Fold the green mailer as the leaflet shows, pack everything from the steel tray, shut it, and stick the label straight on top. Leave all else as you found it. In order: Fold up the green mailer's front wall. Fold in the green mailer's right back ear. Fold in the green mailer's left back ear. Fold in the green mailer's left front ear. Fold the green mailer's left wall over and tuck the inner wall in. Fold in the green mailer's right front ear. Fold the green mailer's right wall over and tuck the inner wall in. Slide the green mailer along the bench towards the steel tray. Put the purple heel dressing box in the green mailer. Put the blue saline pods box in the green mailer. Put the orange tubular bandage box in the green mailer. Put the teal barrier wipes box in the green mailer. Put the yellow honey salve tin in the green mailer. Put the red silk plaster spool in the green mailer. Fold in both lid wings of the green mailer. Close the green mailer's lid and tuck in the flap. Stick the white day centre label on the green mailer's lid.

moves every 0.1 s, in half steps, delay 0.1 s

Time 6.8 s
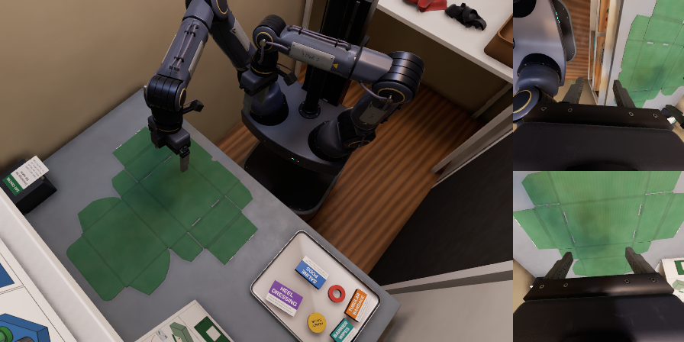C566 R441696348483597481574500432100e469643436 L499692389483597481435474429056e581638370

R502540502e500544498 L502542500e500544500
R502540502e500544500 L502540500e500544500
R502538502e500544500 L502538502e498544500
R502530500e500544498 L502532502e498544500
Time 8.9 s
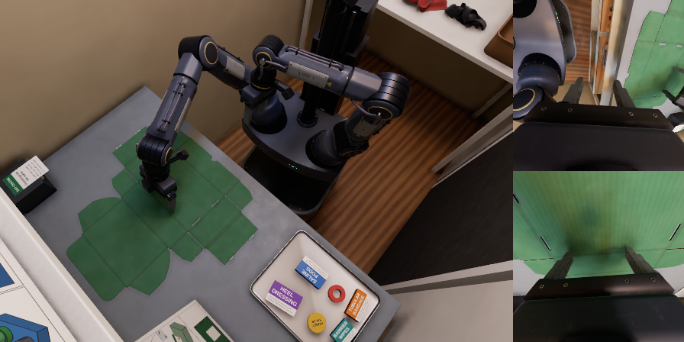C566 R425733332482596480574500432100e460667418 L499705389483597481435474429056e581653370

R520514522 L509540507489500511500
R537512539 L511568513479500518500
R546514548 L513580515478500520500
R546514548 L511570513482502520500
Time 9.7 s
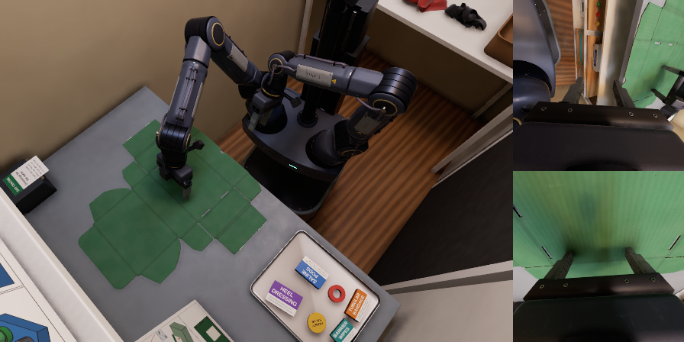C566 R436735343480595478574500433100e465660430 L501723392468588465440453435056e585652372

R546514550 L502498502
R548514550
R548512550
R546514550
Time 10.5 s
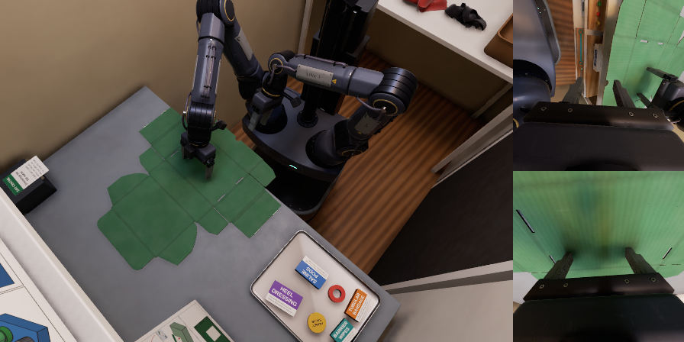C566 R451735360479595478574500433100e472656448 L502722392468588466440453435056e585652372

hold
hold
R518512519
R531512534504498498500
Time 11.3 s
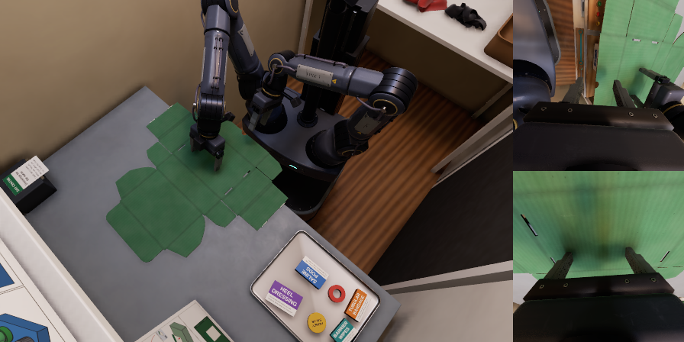C566 R458735368480596478575500434100e475655455 L502722392468588466440453435056e585652372

R495474492515500485500
R484490481530504473500
R480502476538504469500
R480502476537502467500 L500506498
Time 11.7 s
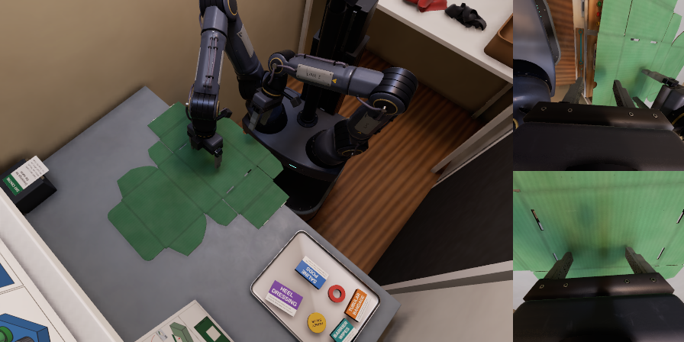C566 R459731368488598486576500435100e473655449 L502722392468588466440453435056e585652372

R480500476537502467500 L491534489
R480502478534502469500 L480564476
R489512485520502480500 L473572464
R498520496507502493500 L471554464
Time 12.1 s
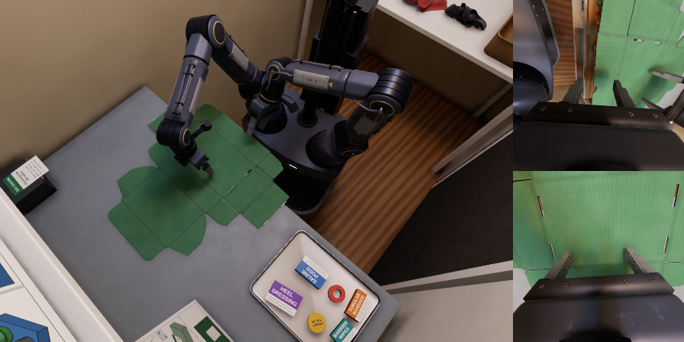C566 R454732362514598516574500433100e465661427 L499729389468588466440453435056e581652372

R502522504 L473516468
R502522502 L476478472
R500514500 L478452474
L476440474498500502492
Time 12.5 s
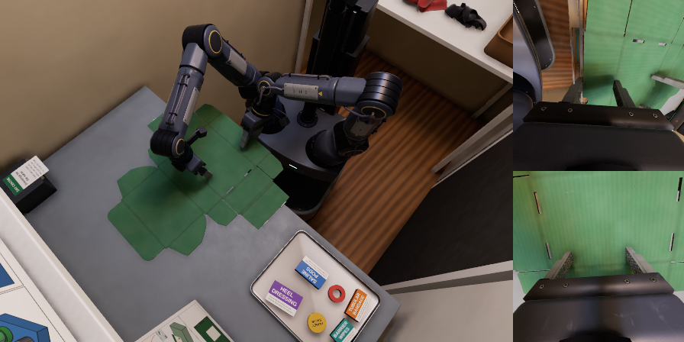C566 R453735361517597519573500432100e463663424 L494734383469589466440454435057e577653370

L471436466
L467442463498498502483
L458458453
L452480448498498502484
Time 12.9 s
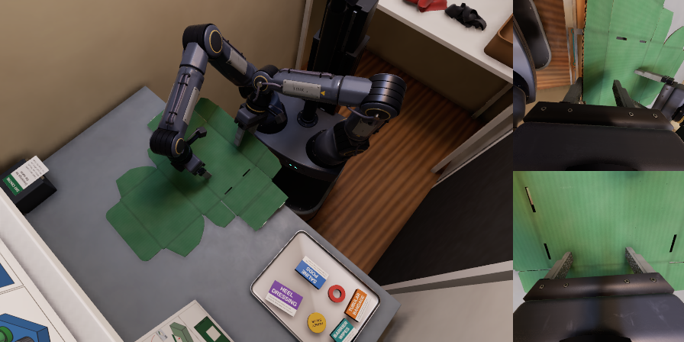C566 R453735361517597518573500432100e463663424 L489722378469589466440454435047e578653369

L454500448
L456518449498500500492
L462534457
L471542464
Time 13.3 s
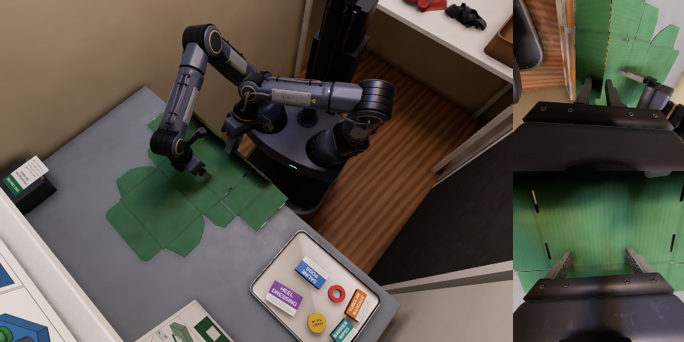C566 R453735361517597518573500432100e463663424 L481721369469589466440454435026e572655366

L482546477
L489548485
L491546485500498500500
hold
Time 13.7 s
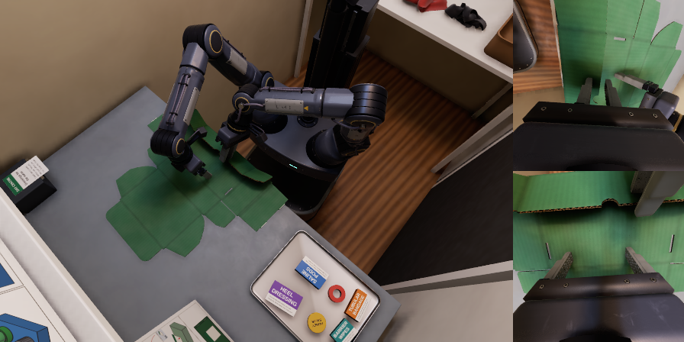C566 R453735361516597518573500432100e463663424 L476727364467588466440453435023e568656364

hold
hold
hold
L497530492
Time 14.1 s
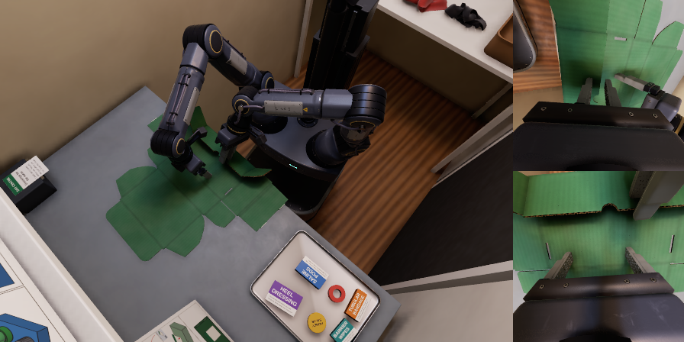C566 R453735361516597518573500432100e463663424 L475728363467588466440453435023e567656364

hold
hold
hold
hold
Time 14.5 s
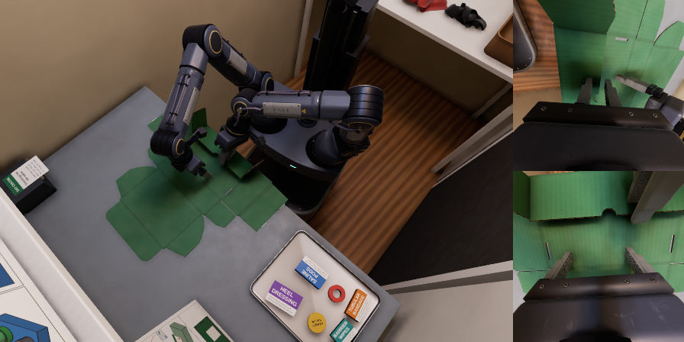C566 R453735361517597518573500432100e463663424 L475729363468588466440453435023e567656364

hold
hold
hold
hold
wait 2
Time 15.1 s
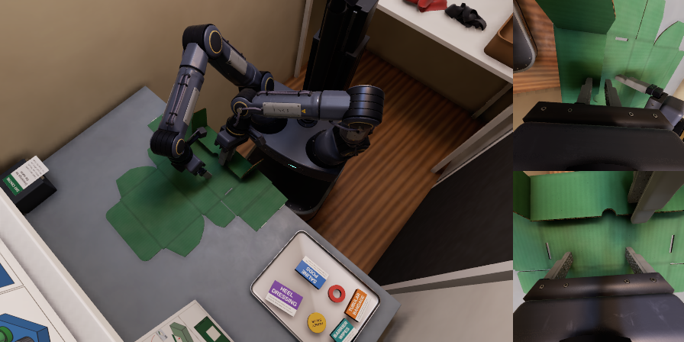C566 R453735361517597518573500432100e463663424 L475729363467588466440453435023e567656364

hold
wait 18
L502512498498500498504
L504488500500500498500
L506460502502500496514
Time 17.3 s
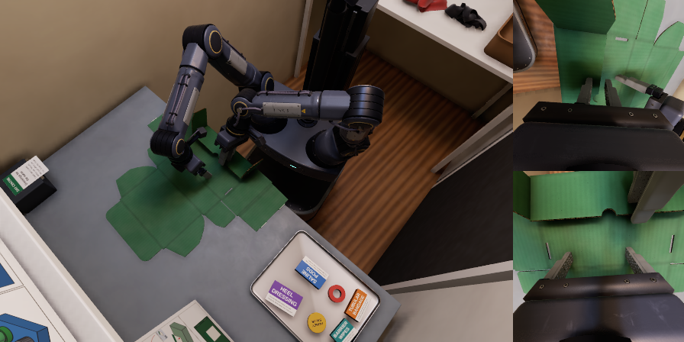C566 R453735361517597518573500432100e463663424 L475729363468588466440453435023e567656364

L504436498505500494500
R504510506 L503428494509500491526
R498490506 L505428482509500491500
R489466509 L508440475505500494500
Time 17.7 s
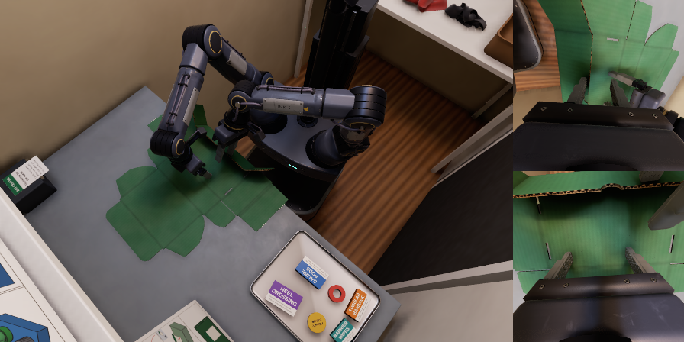C566 R453735361517597518573500432100e463663424 L475718362472591470438459433052e568656364

R459448519496500504500 L507464481
R436446531493500507500 L505486494
R448466528 L502498502500500500500
R481488512498500502500
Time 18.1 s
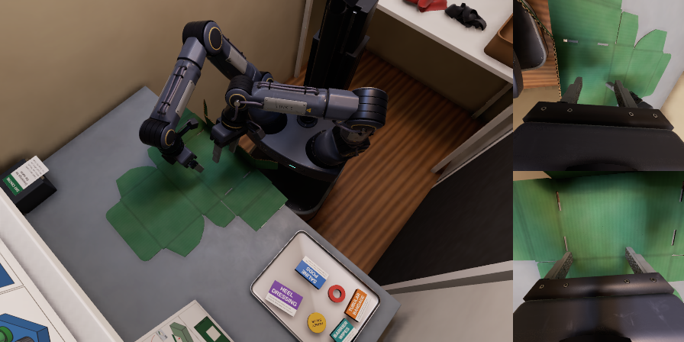C566 R445727365515598516573500432100e463662428 L476710358474593472437462432060e569656363

hold
hold
hold
hold
R502500500
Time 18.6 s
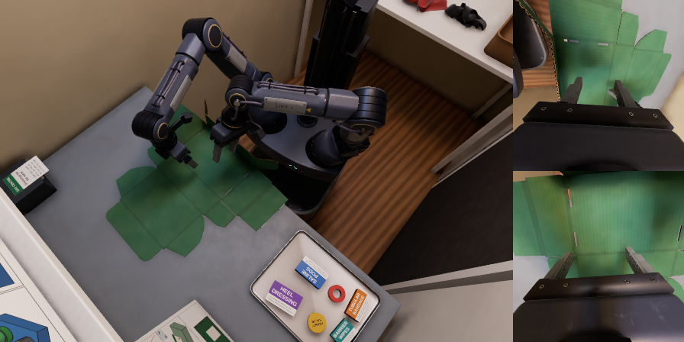C566 R442725366514598516573500432100e463661429 L476710358475593472437462432060e569656363

hold
R502500500
R502500500
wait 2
R469492513489500493494 L500516498522504496517
R438486527481502486489 L498532496541506491534
R421482535476504480500 L495540492551508490500
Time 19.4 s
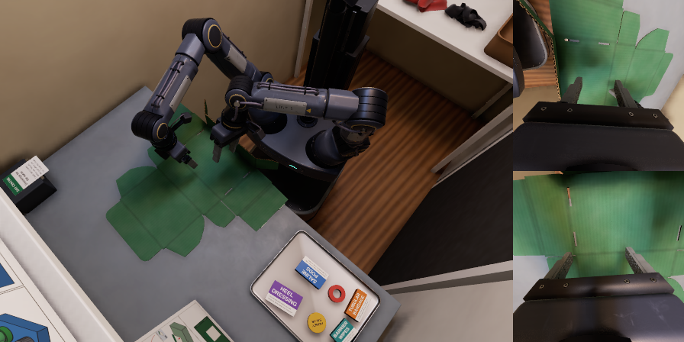C566 R440725366516598513574497432100e462662430 L476711358475594477436466431060e568657362

R422482532478504480483 L496540496551510490540
R422482532478502480500 L498550494540506493540
R426488530478502482497 L500562498526504496532
R440506525481502486500 L502568500
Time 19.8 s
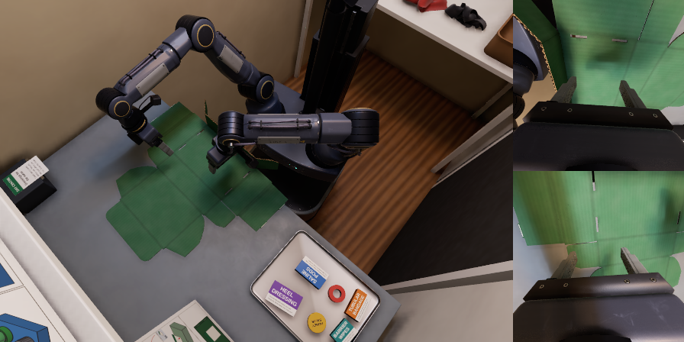C566 R425722372529596499570478432083e456664435 L475719357481598509431494428082e564662351

R459528517485502489500 L502566500
R481548508 L504554500
R496552502 L504538500498500502500
R504534500 L504516500495500506500
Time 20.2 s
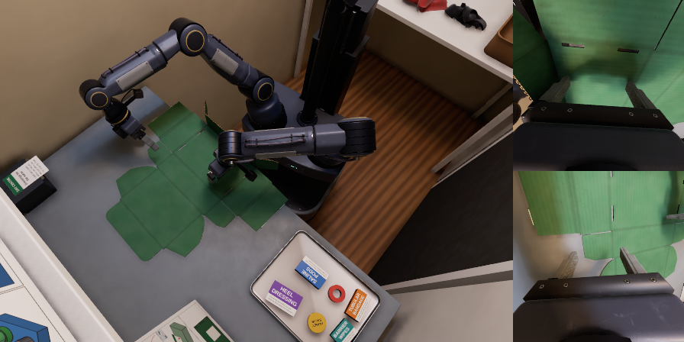C566 R413726377539591486566462435080e450668436 L475734357483597517430500429107e563665348

L502508500489500511500
R502500500 L502506500485500513500
R506498498500500500500 L502506500485500513500
R521498488500494500500 L502508500489500509500
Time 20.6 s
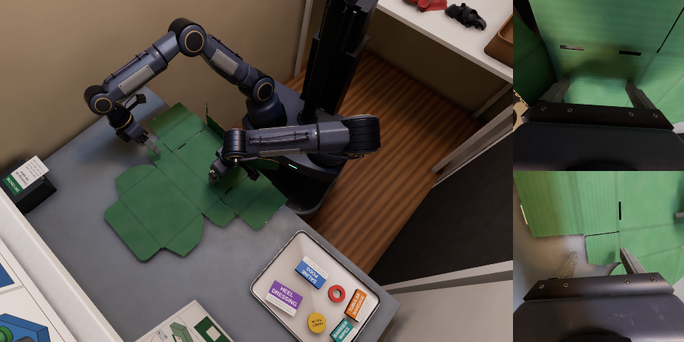C566 R414731377538591487566463435080e450668436 L475734357478597513430494429106e565663349

R537494481498490502486
R531484483 L502514498498500500500
R519474490500500500478 L500516498502500498500
R511478489500506498500 L500518498507500491500
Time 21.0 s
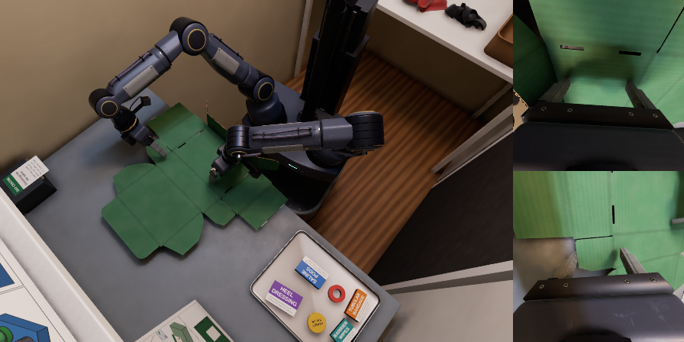C566 R418730374538592488570463438080e452667436 L475734357475596509430489429106e567662350

R515484483500506498477 L498522500511500489500
R515484483502506500500 L500526500509500491500
R518480480504504502478 L500530500504500496500
R520486480511502509500 L502532500
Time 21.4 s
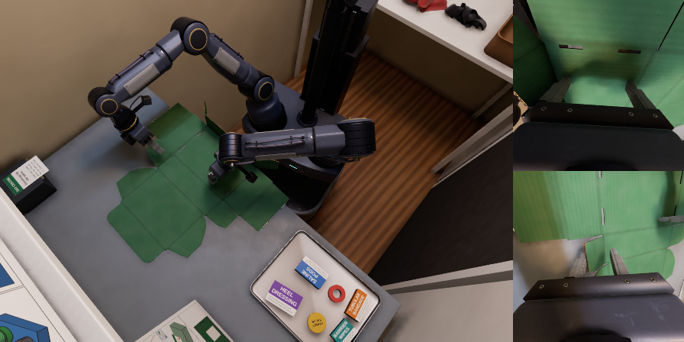C566 R420726372538592487567463436042e453667435 L475735357483597517430500429106e562665347

R519494482517500517482
R515502489524500524500
R509504491526500528500
R499502492526500526500
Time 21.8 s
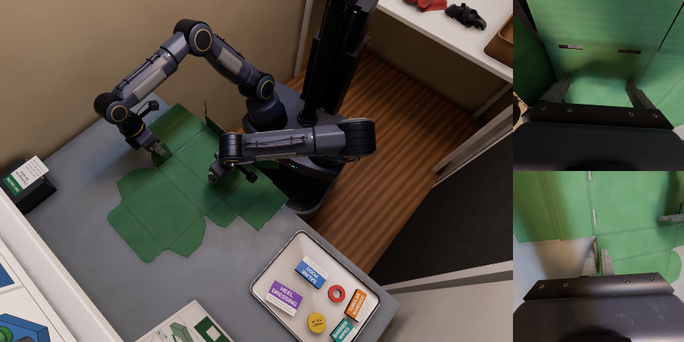C566 R424724368527596498569478431010e456665431 L475735357483597517430500429106e562665347

R489498493522500522490
R490496495513500513500
L502530502502500496500
L502532502502500496500
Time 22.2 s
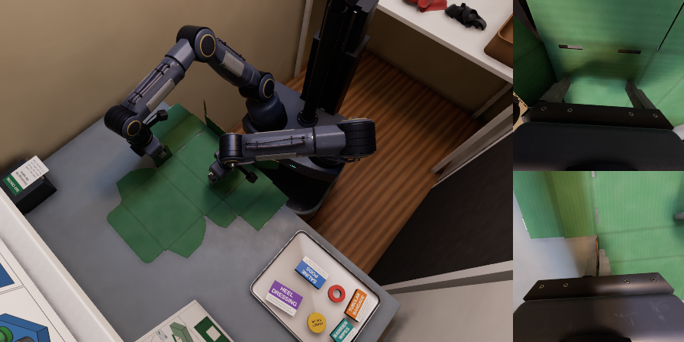C566 R424725367513598512572499431002e458665425 L475735357482597517430500429106e562665347

R490498503
hold
hold
R501498508497500508504
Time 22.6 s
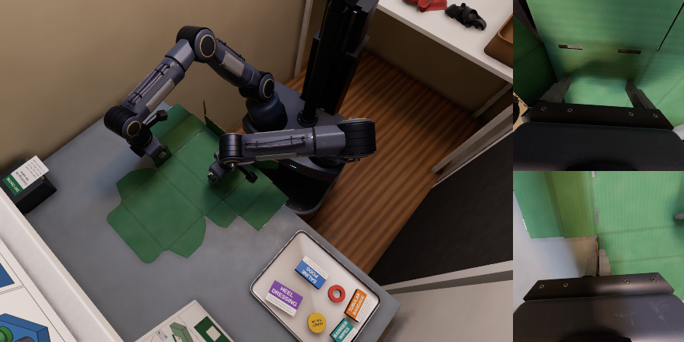C566 R424725366514598512572498431002e458665425 L475735357482597517430500428106e562665347

R511496513489498515500
R518496521484498519500
R522500526483500517500
R529502532483500517500
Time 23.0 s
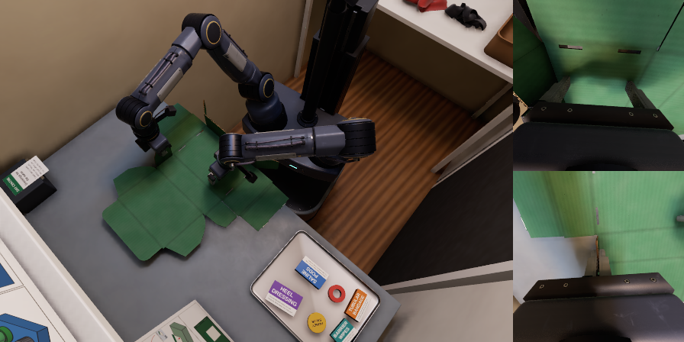C566 R426724368502600502573500432002e462661433 L475735357482597517430500429106e562665347

R533506535485500515500
R535512535491502513500
R537518535497504510500
R536524529503512508500
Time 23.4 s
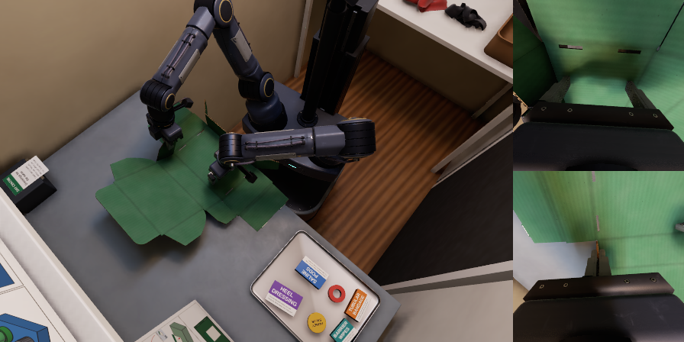C566 R431723373487599489572501430002e470656449 L475735357483597518429500429106e562665347

R536528525506520503500
R534532521506526500500
R534536517503530494500
R529538512497530488500
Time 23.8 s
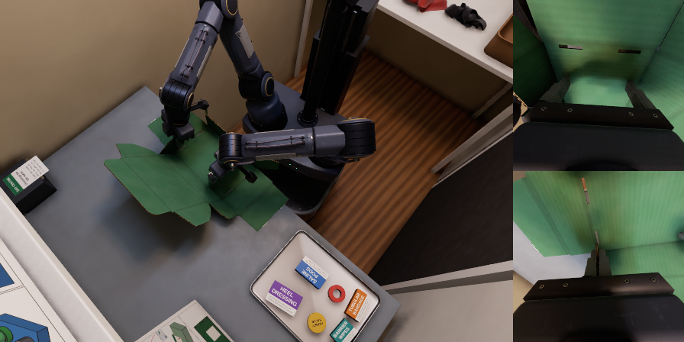C566 R437726377479598492561507421003e474655454 L475735357483597518429500429106e562665347

R527542508491528485504
R521550506491520485500
R512558505
R506564503
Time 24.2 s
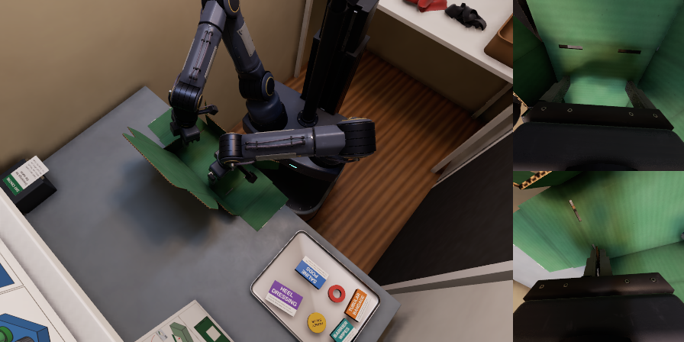C566 R441730379478597492550504414004e475655456 L475735357483597518429500429106e562665347

R500548500
R496530498
R496530498
hold
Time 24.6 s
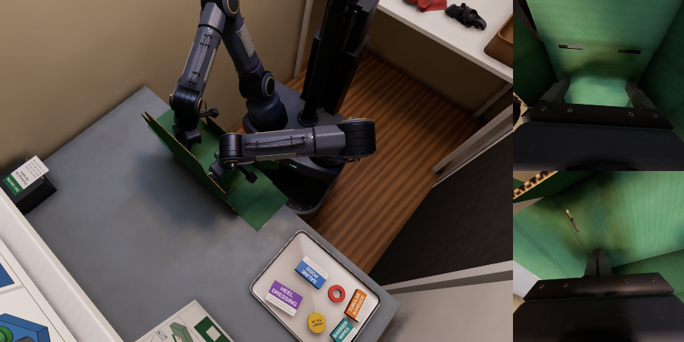C566 R442735380482598492549502413003e474655455 L475735357482597518429500429106e562665347

hold
R496526498500502494490
R496524498 L502528500502498496496
L502508500
L507488493500498494493
L535480465493496491500
L563480435487498487500
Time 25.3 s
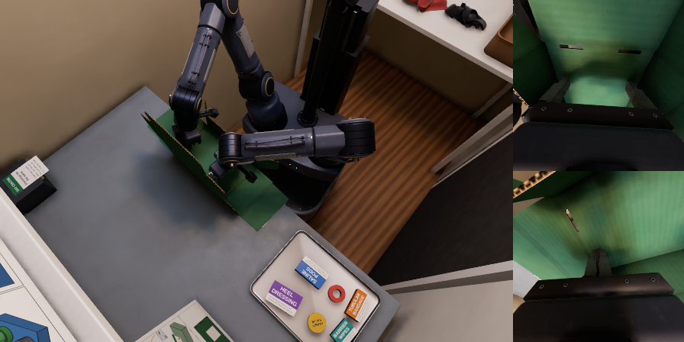C566 R442735380483598492548502413002e474656455 L476734356484597517430501429100e562665347

R496524498 L578486419485498485500
L578490419487500489505
L570494426496500498500
L559500433504500506512
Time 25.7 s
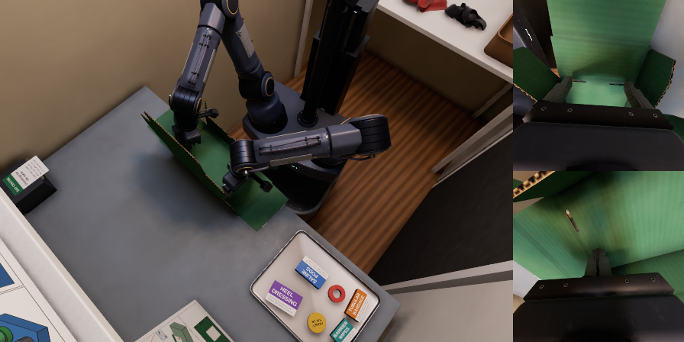C566 R442735379483598492548502412002e474655455 L490731342492599508431500428099e571662348

L539502437509500509500
L519502440511500511497
L492502450509504509500
L473502466505510508472
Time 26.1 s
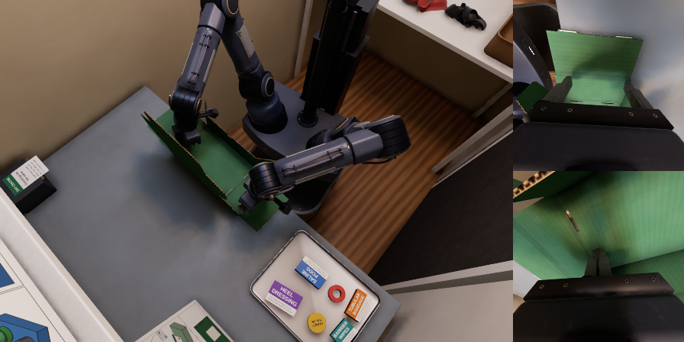C566 R442735379483598492548502412002e474655455 L499731330487598512430500428099e581663346

L472502502498516504500
L485500533494516498460
L500500550489506491462
L508500552487494485476
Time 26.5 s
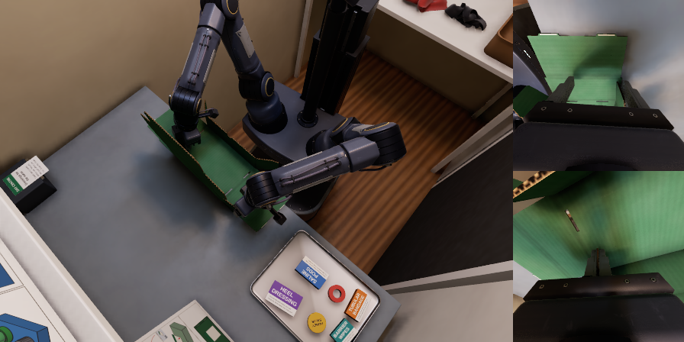C566 R442735379483598492548502412002e474655455 L495731326484597516425498434090e578664343

L498502554484488481500
L480500556484486481505
L462502553487490485500
L452502550491492491526
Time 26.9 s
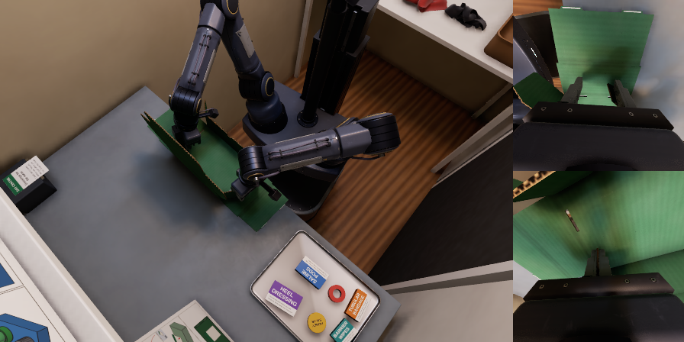C566 R442735379483598492548502412002e474655455 L494731338495600504428500430059e573662349

L446506551496496494500
L448508550500500498540
L455510544500500500530
L461508535
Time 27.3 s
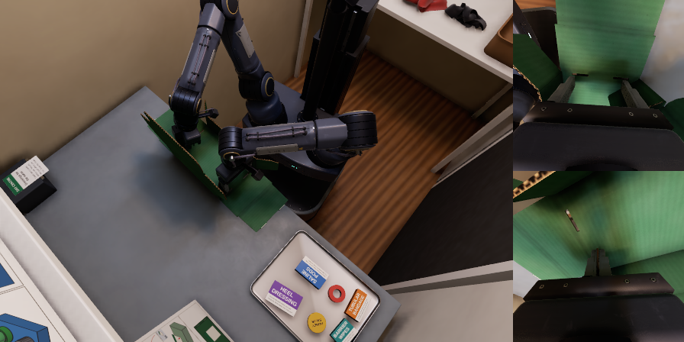C566 R442735379483598492548502412002e474655455 L484732349500600500431500428095e561663351

L470506527
L481502518500502500466
L491500509
hold
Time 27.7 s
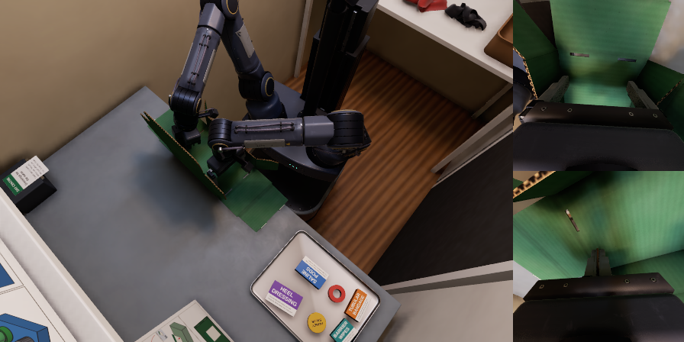C566 R442735379483598492548502412002e474655455 L478733355500600500431500428110e555665353

hold
hold
hold
L500500498502500500487
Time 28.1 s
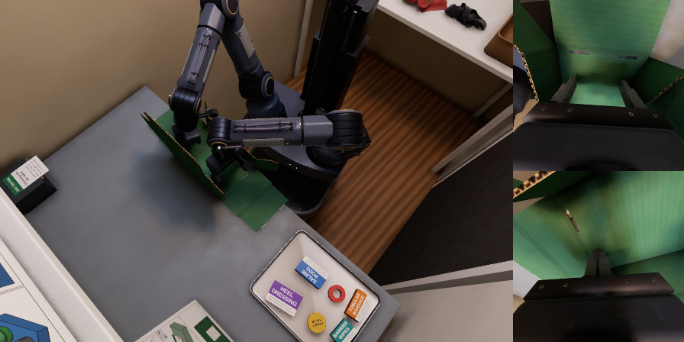C566 R442735379483598492548502412002e474655455 L478733355500600500430500428076e555665353

L500498498
L500488500500500500482
L502456500
L506424498500500500483
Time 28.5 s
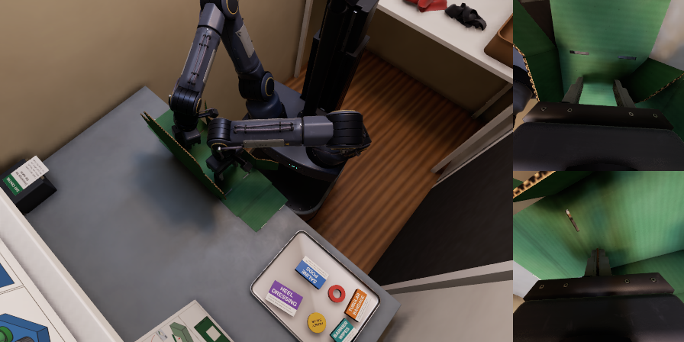C566 R442735379483598492548502412002e474655455 L478732355500600500431500428049e555665353

L520412496
L536416501498500500489
L566442519496500502500
L593472537496500504491
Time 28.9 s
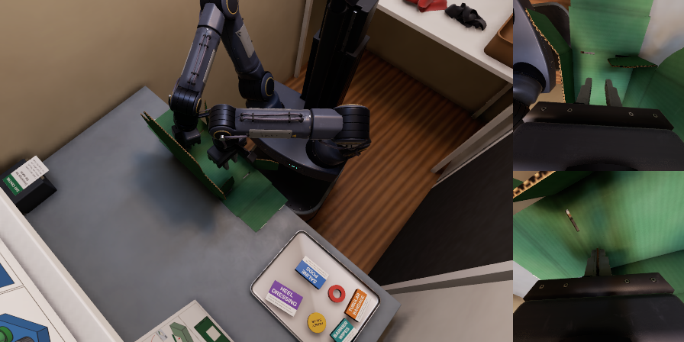C566 R442735379483598492548502412002e474655455 L482716355500600500431500428021e560662355

L610492545496500504500
L610498545496500504500
L600514542494500504500
L587532537494500504500
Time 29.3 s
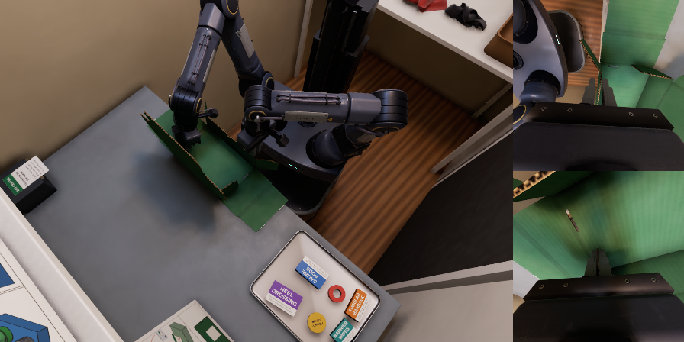C566 R442735379483598492548502412002e474655455 L500712362496600497430495428012e583655362

L552560520492500505500
L518580503493498507518
L505586484491498509500
L503574468491500509540
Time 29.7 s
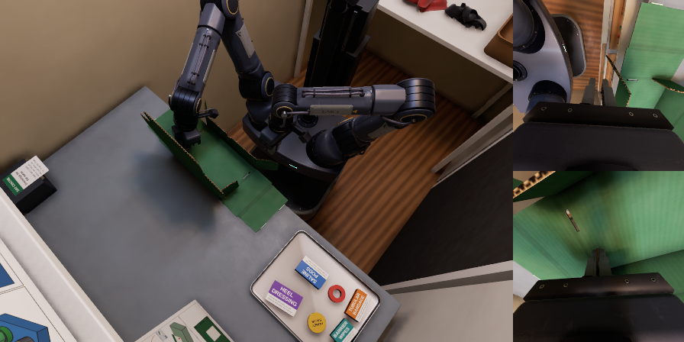C566 R442735379483598492548502412002e474655455 L515723368491599491431487428012e597654367

L498548448495502506540
L489522435498500502540
L473508442500500500533
L459506463502500498515
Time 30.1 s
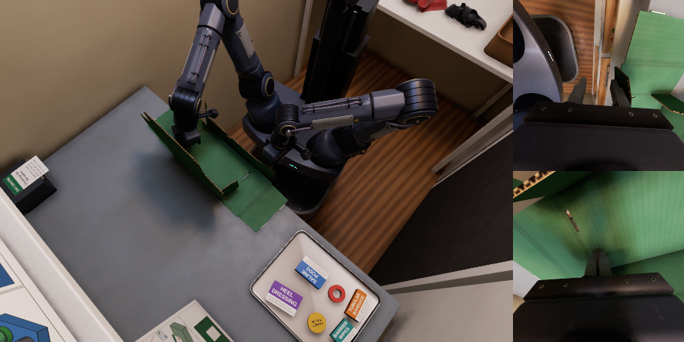C566 R442735379483598492548502412002e474655455 L515734360487598487432481429045e597655366

L445500490507500493500
L437494513511500487476
L434490531513500485500
L439490543515500487466
